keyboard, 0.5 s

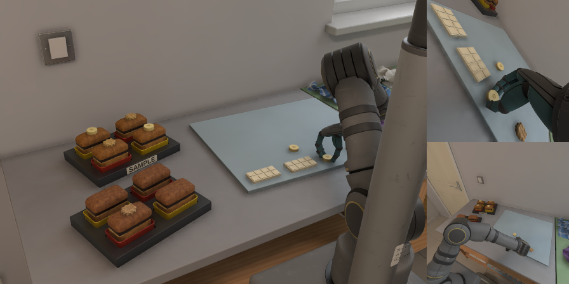R 321 666 1058, 0 100 0, -69 0 73, 23, tips 13 20 105, 17 57 105, 4 55 106. Base. Camera 693, 0 51 86, 100 -1 0

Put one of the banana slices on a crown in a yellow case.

> a36 r69 s20 q2 x16 thumb 0 1 0 index 0 -1 -1 middle 0 -2 -1
